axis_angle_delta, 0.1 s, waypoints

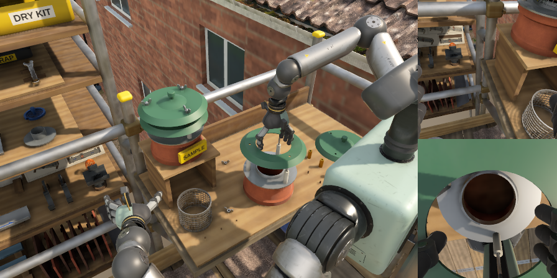R 477 -141 256, 0 1 -100, -29 -96 -1, 92, tips 0 -52 145, 23 56 147, 0 58 147, -23 57 147. L 560 402 304, 81 -43 -40, -47 -88 0, 126, tips 0 76 145, 23 -74 147, 0 -74 147, -23 -74 147. Base. Camera -78 650 1052, 59 -51 -63, -67 -74 -4

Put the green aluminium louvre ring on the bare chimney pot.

right rotation: -0.25 -0.08 0.97 0.9; gripper: 12.3; thumb: 0.0 -3.4 -1.1; index: 0.0 3.2 -1.1; middle: 0.0 0.0 0.0; ring: 0.0 2.1 -0.6
left position: 0.0 -0.1 0.0
base: 0.0 0.0 0.0
